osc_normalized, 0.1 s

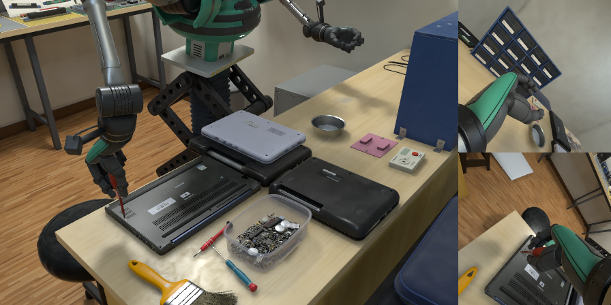R 204 -650 98, 21 12 -97, -98 1 -21, 10, tips 16 33 124, 24 59 125, 6 56 125, -10 43 56, -22 42 51. L 363 211 207, 37 -93 -2, -93 -36 -3, 42, tips 15 -18 124, 23 -75 126, 6 -75 125, -10 -40 66, -21 -39 60. Base. Camera 765 -1092 584, -47 72 -51, 84 54 -2

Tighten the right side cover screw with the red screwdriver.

[0.001, -0.003, -0.002, 0.003, -0.001, 0.324, 0.99, 0.000, 0.000, 0.000, 0.000, 0.000, 0.000, 0.000, 0.000, 0.000, 0.000, 0.000, 0.000, 0.000, 0.000, 0.000, 0.000, 0.000, 0.000, 0.000, 0.000, 0.000, 0.12, 0.000, 0.000, 0.000, 0.000, 0.000, 0.000, 0.000, 0.000, 0.000, 0.000, 0.000, 0.000, 0.000, 0.000, 0.000, 0.000, 0.000, 0.000]
